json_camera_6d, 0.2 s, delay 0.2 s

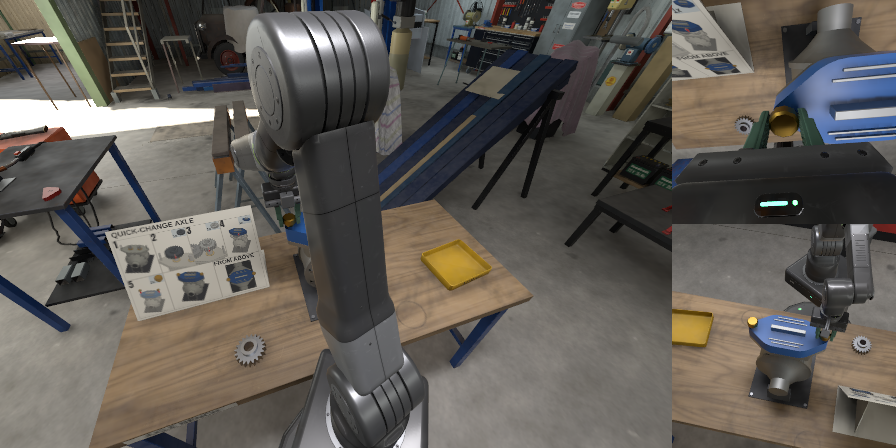R -132 -11 730, 0 75 67, 95 -20 23, 37. Camera 793, 0 -75 -67
{"arm": {"position": [-0.132, -0.011, 0.730], "rotation": [-0.305, -0.636, 0.709, 0.952, -0.200, 0.230], "gripper": 0.037}}

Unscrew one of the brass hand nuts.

{"arm": {"position": [-0.133, -0.010, 0.729], "rotation": [-0.343, -0.626, 0.700, 0.939, -0.226, 0.258], "gripper": 0.052}}
